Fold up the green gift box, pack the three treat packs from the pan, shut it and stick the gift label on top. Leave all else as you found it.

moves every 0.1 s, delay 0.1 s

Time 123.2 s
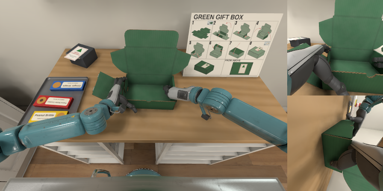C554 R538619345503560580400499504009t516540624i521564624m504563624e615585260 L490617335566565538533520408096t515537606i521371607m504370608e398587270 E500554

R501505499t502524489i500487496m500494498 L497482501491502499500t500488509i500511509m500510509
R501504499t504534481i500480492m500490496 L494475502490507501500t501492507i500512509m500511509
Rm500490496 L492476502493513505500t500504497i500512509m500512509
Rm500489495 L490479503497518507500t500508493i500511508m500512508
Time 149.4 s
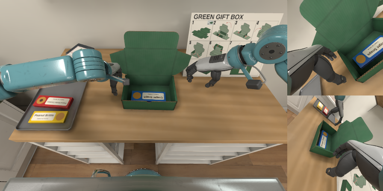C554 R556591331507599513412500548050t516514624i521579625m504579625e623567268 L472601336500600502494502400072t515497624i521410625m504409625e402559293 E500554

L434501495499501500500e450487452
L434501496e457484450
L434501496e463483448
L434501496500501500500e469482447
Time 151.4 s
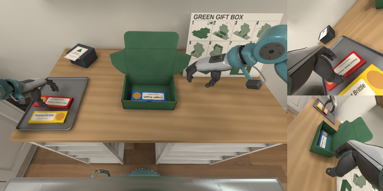C554 R556591331507599513412500548050t516514624i521579625m504579625e623567269 L398619331500600501491501400071t515496624i521410625m504410625e368544245 E500554

L499521500500499500500
L500513500
hold
hold
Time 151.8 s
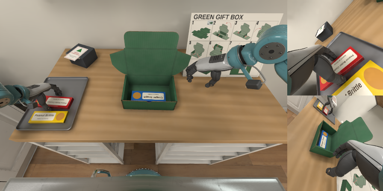C554 R556591331507599513412500548050t516514624i521579625m504579625e623567269 L398624332500600501492501400071t515497624i521410625m504410625e368546246 E500554

hold
Lt500495500i500505500m500505500
hold
Lt500494500i500505500m500505500
Lt500494500i500505500m500505500
Li500505500m500505500
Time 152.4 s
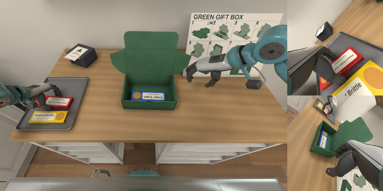C554 R556591331507599513412500548050t516514624i521579625m504579625e623567269 L398624332500600501492501400064t515495624i521416625m504415625e368546247 E500554

Lt500494500i500505500m500505500
Lt500494500i500505500m500505500
Lt500494500i500505500m500505500
Lt500499500i500501500m500505500
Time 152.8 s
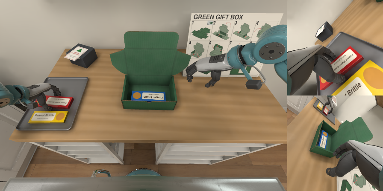C554 R556591331507599513412500548050t516514624i521579625m504579625e623567269 L398624332500600501492501400056t515492624i521422626m504421625e368546246 E500554

Lt500495501i500502500m500501500
Lt501488500i500505499m500502499
Lt501482499i499509499m500503499
L499494499t501481499i499510499m500505499
L499479500t501481498m500505499
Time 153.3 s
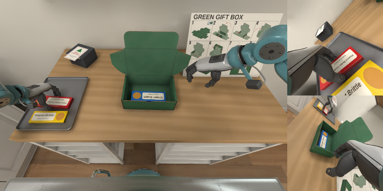C554 R556591331507599513412500548050t516514624i521579625m504579625e623567269 L398624331500600501492501400053t515490625i521422626m504422625e368546246 E500554

L501461500i500511498m500506499
L503448500i500512498
L513451500500499500500
L529465501
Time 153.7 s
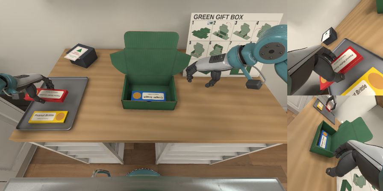C554 R556591331507599513412500548050t516514624i521579625m504579625e623567269 L400605331500600502493502400052t515490624i521423625m504422625e368541242 E500554

L546481503
L557493505
L563500505500499500500e511513542
L564501505e516515547
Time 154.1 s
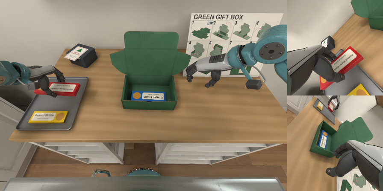C554 R556591331507599513412500548050t516514624i521579625m504579625e623567269 L422601333500600501494501400052t515490624i521423625m504422625e370545254 E500554

L564500505
L565501504
L565501504500499500500
L564501504
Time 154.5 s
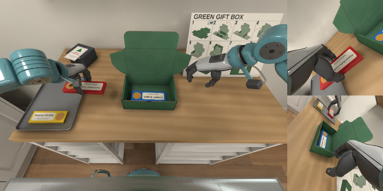C554 R556591331507599513412500548050t516514624i521579625m504579625e623567269 L450601335500600502495502400052t515490624i521423625m504422625e382554276 E500554

L564501504e547513547
L564501504e552510543
L565501504e556509538
L565501504500500499500e559508533
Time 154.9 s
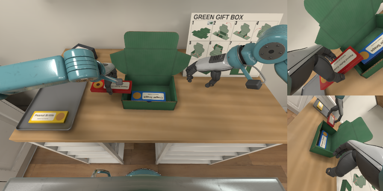C554 R556591331507599513412500548050t516514624i521579625m504579625e623567269 L477602336500600501495501400052t515490624i521423625m504422625e404559295 E500554

L563501504e559505527
L561501504e558504520
L554500504501500500500e553502514
L542500503e542500508
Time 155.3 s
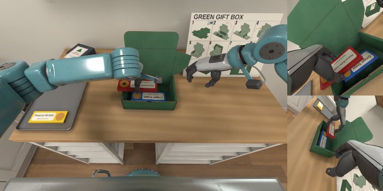C554 R556591331507599513412500548050t516514624i521579625m504579625e623567269 L503602338500600501496501400052t515490624i521423625m504422625e429561304 E500554

L527500501
L511500500
hold
hold
